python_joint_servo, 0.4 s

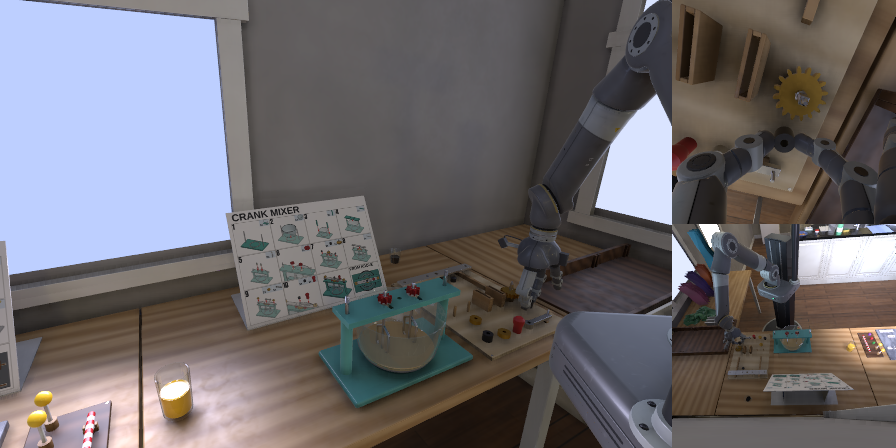R joints 5 40 6 109 -17 35 40, 575 -1 843, 0 0 -100, 74 -68 0, 19, tips 0 -22 176, 30 115 165, 0 21 178, -30 119 162. Torso joints 782. Base. Camera -318 446 1342, 94 8 -32, 9 -100 1
arm.servo_j([0.087, 0.701, 0.106, 1.910, -0.295, 0.616, 0.697])
arm.gripper.move(0.019)
arm.move_thumb(0.000, -0.022, 0.176)
arm.move_index(0.030, 0.115, 0.165)
arm.move_middle(0.000, 0.021, 0.178)
arm.move_ring(-0.030, 0.119, 0.162)
torso.move(0.782)
base.move(0.000, 0.000, 0.000)

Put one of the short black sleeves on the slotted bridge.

arm.servo_j([0.091, 0.518, 0.163, 1.952, -0.333, 0.792, 0.544])
arm.gripper.move(0.005)
arm.move_thumb(0.000, -0.017, 0.174)
arm.move_index(0.030, 0.104, 0.172)
arm.move_middle(0.000, 0.011, 0.175)
arm.move_ring(-0.030, 0.109, 0.170)
